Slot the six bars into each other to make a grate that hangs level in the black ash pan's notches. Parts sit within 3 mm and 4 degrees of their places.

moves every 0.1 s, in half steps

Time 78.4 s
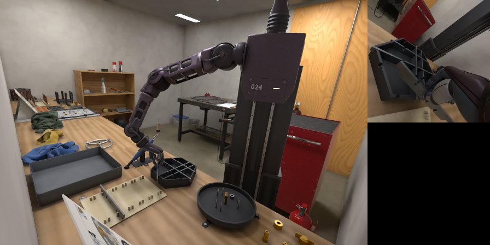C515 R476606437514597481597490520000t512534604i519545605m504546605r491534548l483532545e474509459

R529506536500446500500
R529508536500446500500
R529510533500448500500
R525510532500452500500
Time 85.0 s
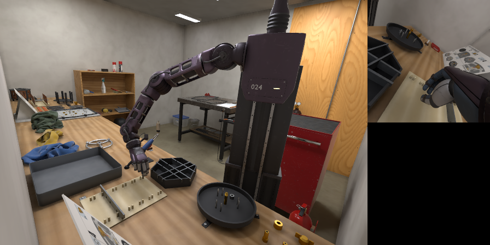C515 R462607420511599495553490416008t512529605i520549605m505549605r492534556l482533550e475512459

R472498460503566493500
R471500462502566490500
R472500460502568490500
R472500460500568491500
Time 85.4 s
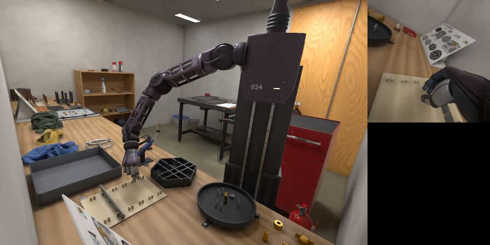C515 R457607413514599492515490402008t512529605i520549605m505549605r492534556l482533550e476512460

R471498462500568491500
R471498462497568492500
R471500462497568492500
R471500462495568491500
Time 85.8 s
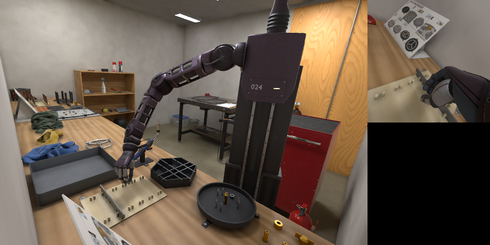C515 R450607405514598483463490408008t512529605i520549605m505549605r492534556l482533550e477514462

R469506457494562493500
R461520446495554496500
R458530443497540496500
R466530451498522499500
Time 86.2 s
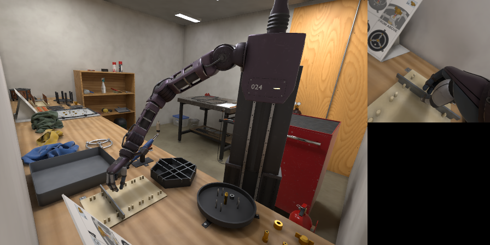C515 R443611395511596476431490428008t512529605i520549605m505549605r492534556l482533550e481522458

R478522467
R490510484
hold
R503498499
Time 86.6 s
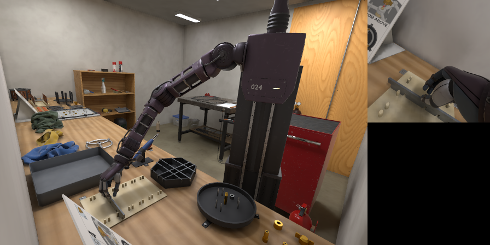C515 R439614391510596475429489430008t512529605i520549605m505549605r492534556l482533550e480525452

R504498500500500500500
R503500499
R503504499
R504512500
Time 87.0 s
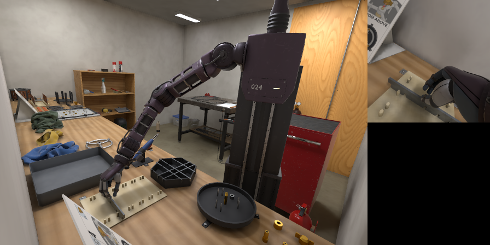C515 R439614391510596475429489430008t512529605i520549605m505549605r492534556l482533550e480525452

R506522501
R506528501
R503526499
R503520499
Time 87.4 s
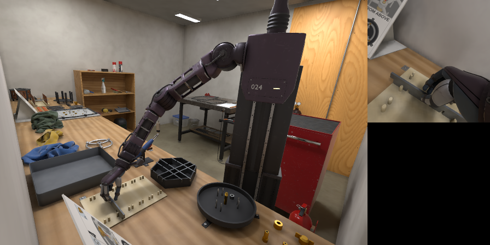C515 R440619391510596475429489430008t512529605i520549605m505549605r492534556l482533550e482529449

R503510499
hold
hold
Rt500506500i500496500m500496500
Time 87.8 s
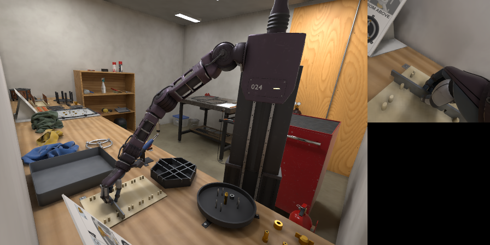C515 R440620391510596475429489430008t512529605i520549605m505549605r492534556l482533550e483530447

Rm500495500
Rt500506500i500496500
Rt501506498i500498499m500498499
Rt502520491i498492496m499492495r500500498l500500499
Rt504531483i497486493m499486491l501500498
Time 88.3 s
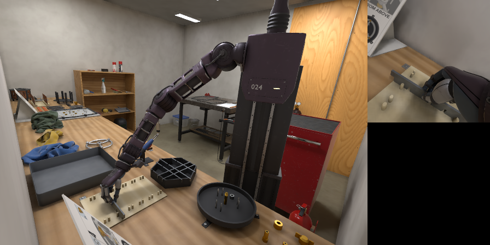C515 R440620391510596475429489430001t513533605i520547605m505546605r492534555l482533550e483530448

Rt505534479i496483492m499483490r500500497
Ri496483492l501500498
Rr500500498l501500498
Rr500500498
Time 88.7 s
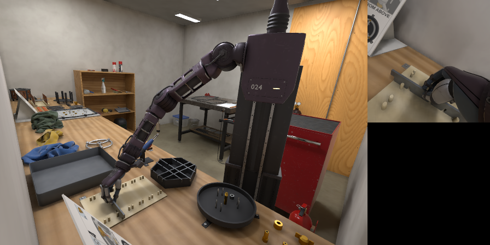C515 R440620391510596475429489430000t513535604i522546605m505546605r492533552l483533547e483530448

Rr500500498l500500498
hold
Ri494483491r500500498l501499499
Rl501499500
hold
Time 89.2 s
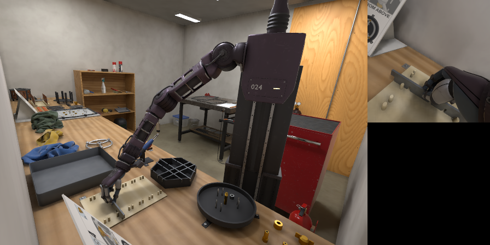C515 R440620391510596475429489430000t513535604i520546605m505546605r492533550l483532545e483530447

hold
hold
Rt505532481m499483490
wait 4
R502478501
R502458501
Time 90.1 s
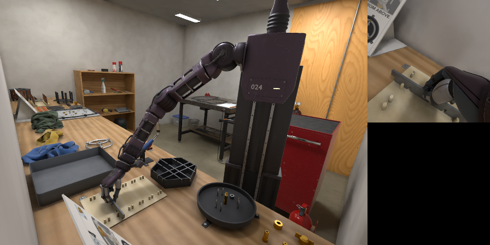C515 R440620391510596475429489430000t512535604i519546605m505546605r492533550l483532545e483530448

R503440499
R503438499
R503454499
hold
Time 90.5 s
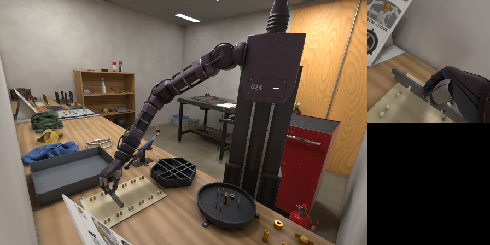C515 R440609391510596475429489430000t512535604i519546605m505546605r492533550l483532545e479522455

hold
hold
R507496508502496501500
R514492518502490501500
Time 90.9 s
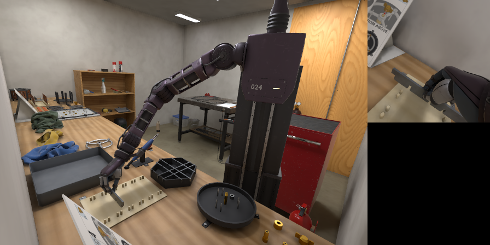C515 R440609392510596475430490430000t512535604i519546605m505546605r492533550l483532545e479521456

R526486534501480503500
R534482549499470502500
R545482568499460502500
R552482577501452503500
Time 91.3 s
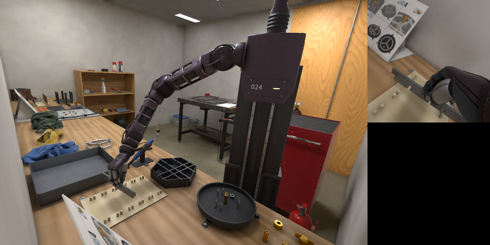C515 R446606401513597478444489418000t512535604i519546605m505546605r492533550l483532545e478515462

R557486582501450503500
R558488583502448501500
R559492585500448500500
R559494585499446502500
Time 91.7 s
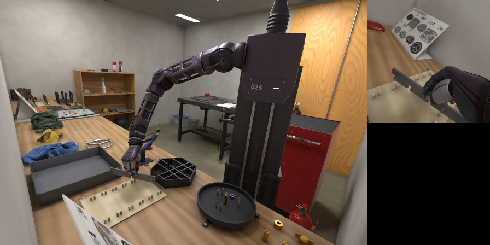C515 R457604417519597484476489404000t512535604i519546605m505546605r492533550l483532545e478507467

R557498585501448503500
R558498583501448503500
R559502585501448503500
R557502585499448502500
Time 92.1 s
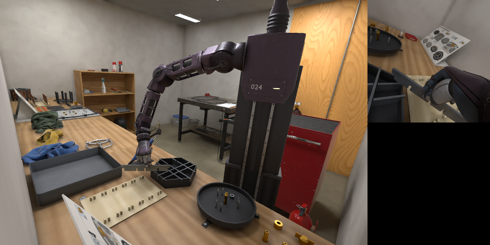C515 R469604434522597491511488401000t512535604i519546605m505546605r492533550l483532545e478504470

R558504583499448502500
R558506583499448502500
R559508581499448502500
R557510580500450500500
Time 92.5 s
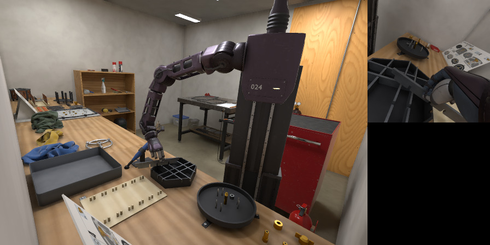C515 R480606451522597498545488411000t512535604i519546605m505546605r492533550l483532545e479504472

R551512570500456500500
R543514560500462500500
R531512541499472502500
R521508525499482502500
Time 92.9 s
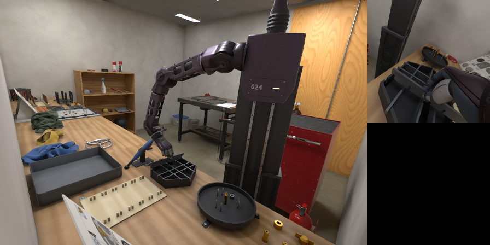C515 R488609463522598503566487426000t512535604i519546605m505546605r492533550l483532545e481507473

R511502510
hold
hold
hold
hold
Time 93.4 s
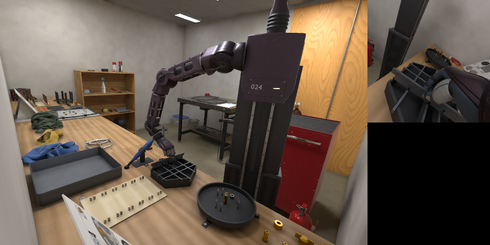C515 R490609465522598504569487429000t512535604i519546605m505546605r492533550l483532545e481507474

R502498496
hold
R502498496
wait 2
R502498496
R502500496502498501500
R504502495
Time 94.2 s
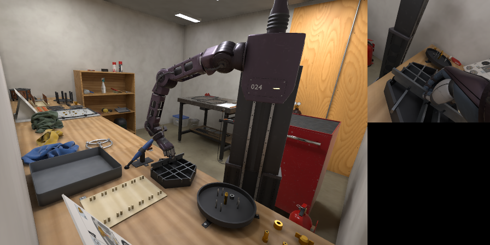C515 R490610464521598504569488429000t512535604i519546605m505546605r492533550l483532545e481507473

hold
R504504497
R501506498
R502510496
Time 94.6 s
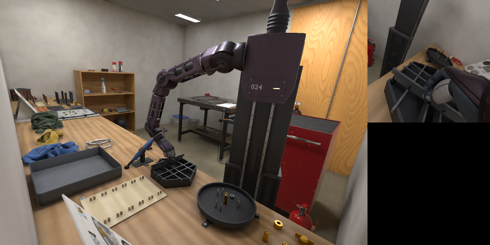C515 R490611464521598504569488429000t512535604i519546605m505546605r492533550l483532545e482509473

R502510496
R504510497503500499500
R503510499
R501510498500500500500
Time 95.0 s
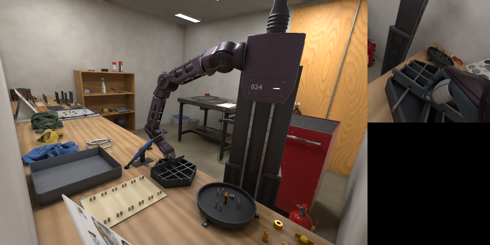C515 R490613464522597505569488429000t512535604i519546605m505546605r492533550l483532545e483511473

R501510498
R501510498
R502510496
R502510496
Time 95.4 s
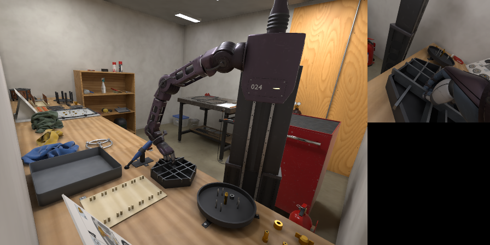C515 R490616464522597505569488429000t512535604i519546605m505546605r492533550l483532545e484514473

R502510496
R501510498
R504506497
hold
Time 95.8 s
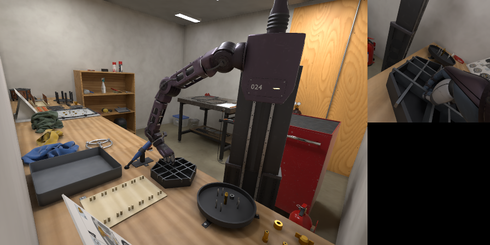C515 R490618464522597505569488429000t512535604i519546605m505546605r492533550l483532545e486517472

R502498496
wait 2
Rt503521490i498489495m499489494l499500500
Rt500504499i500498499m500498499l499500500
Rt500498500i500502500m500502500l501500500
R501498498t500497500i500504500m501504500l501500500
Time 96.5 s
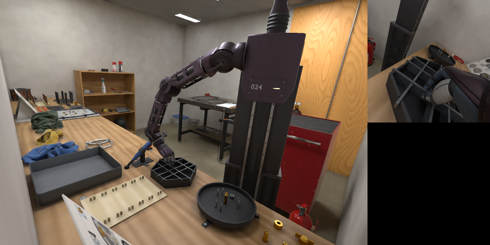C515 R490618464522597505569488429002t512533605i519547605m505547606r492533550l482532545e486517472

Ri500503500
hold
Rt500498500i500499500r500500501l500500501
Ri501499500r500500502l500500503
Rl500500502
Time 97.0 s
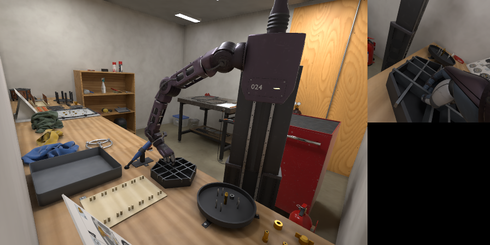C515 R490618464522597505569488429007t512530604i519549605m505550605r492533551l482532547e486517472

Rt501499500r500501503
Rr500501503l500500501
Rt501496500i500504500m500504500
R501492498t500489500i500512500m500511500
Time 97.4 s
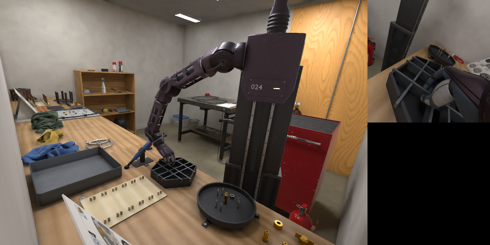C515 R490618464522597505569488429011t513527604i520551605m505552605r492534554l482532548e486517472

R501480498r500500502l500501501
R501458498
R504436497
R509416495l500500501
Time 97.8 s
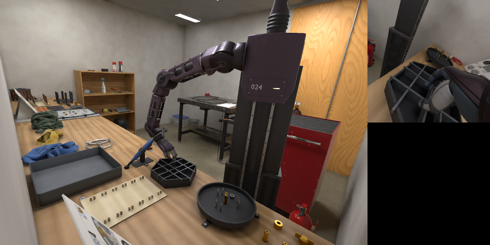C515 R490609464521598505569488429030t512518604i520561605m505561605r492534556l482533549e482509473

R514406489l500500501
R520410485
R520420485
R516438490
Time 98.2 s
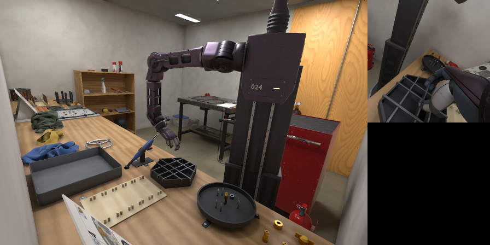C515 R493592462521598505570489429030t512518604i520561605m505561605r492534556l482533550e472489465

R510456494
R504476495
hold
hold
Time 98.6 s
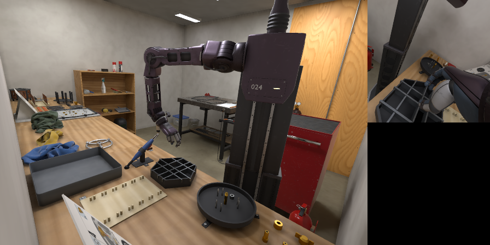C515 R494588461522597505569488429030t512518604i520561605m505561605r492534556l482533550e469484460

hold
R503500499
hold
hold
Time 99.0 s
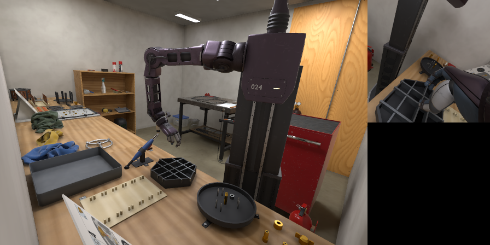C515 R494588462522597505569488429030t512518604i520561605m505561605r492534556l482533550e470484460

hold
hold
